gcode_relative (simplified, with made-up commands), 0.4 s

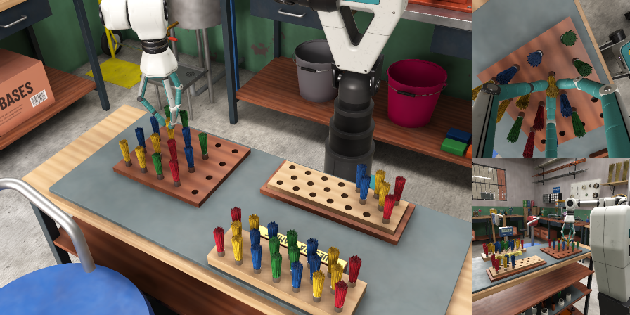R 506 -333 952, 0 0 -100, -43 90 0, 14, tips 0 -11 198, 12 8 199, -12 7 199. Base. Camera 1303 336 1659, -66 -40 -63, -47 88 -6

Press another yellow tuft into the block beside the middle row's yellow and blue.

G91 G1 X1.7 Y18.7 Z71.9 A0.0 B0.0 C0.0 S12.0
M100 (index) -1.6 -1.0 -1.4
M100 (middle) 2.0 -0.1 -1.0
